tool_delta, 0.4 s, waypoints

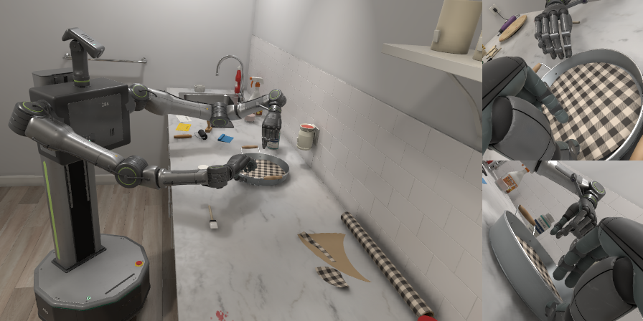R 78 704 1401, 52 69 49, 14 -64 75, 28, tips 18 33 148, 25 78 149, 5 79 149, -15 79 145, -33 82 130. L 172 653 1637, -3 99 -14, 22 15 96, 12, tips 18 -34 148, 18 -77 149, 8 -52 89, -12 -48 79, -26 -46 71. Camera 1667, 4 42 91, 100 -8 0

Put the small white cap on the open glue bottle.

R467566429500500500500t500500500i500500500m500500500r500501500l500500500 L500485398500500500499t500500500i500500500m500499499r500500500l500500500
